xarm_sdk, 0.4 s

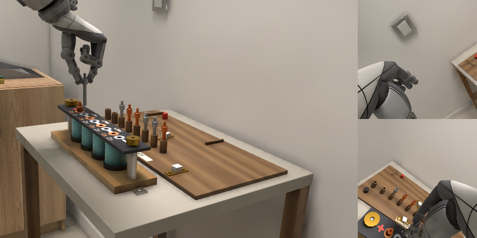R 474 -33 165, 3 0 -100, 100 -1 3, 1, tips 17 38 134, 17 63 135, 7 48 68, -11 46 60. L 540 343 305, 0 0 -100, -100 0 0, 104, tips 9 10 133, 25 -112 135, 6 -113 135, -11 -113 131. Base. Camera 111 -868 343, 58 76 -28, 81 -59 7
right.set_servo_cartesian([473.7, -33.4, 164.8, 178.1, 0.0, 89.3])
right.set_gripper_position(8)
right.move_thumb(16.5, 38.2, 133.9)
right.move_index(17.1, 62.8, 135.0)
right.move_middle(6.6, 48.2, 68.1)
right.move_ring(-10.7, 46.2, 60.2)
left.set_servo_cartesian([539.7, 342.6, 304.7, 179.9, -0.1, -90.0])
left.set_gripper_position(850)
left.move_thumb(8.8, 10.0, 133.1)
left.move_index(24.9, -112.4, 134.9)
left.move_middle(6.5, -112.6, 135.3)
left.move_ring(-11.3, -113.2, 131.3)
base.move(0.0, 0.0, 0.0)

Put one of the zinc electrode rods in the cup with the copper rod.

right.set_servo_cartesian([472.4, -33.6, 143.2, 179.4, -0.4, 89.3])
right.set_gripper_position(0)
right.move_thumb(17.2, 51.5, 129.3)
right.move_index(19.0, 50.5, 130.6)
right.move_middle(6.6, 48.1, 68.0)
right.move_ring(-10.7, 46.2, 60.1)
left.set_servo_cartesian([539.7, 342.4, 304.8, 179.9, 0.0, -90.0])
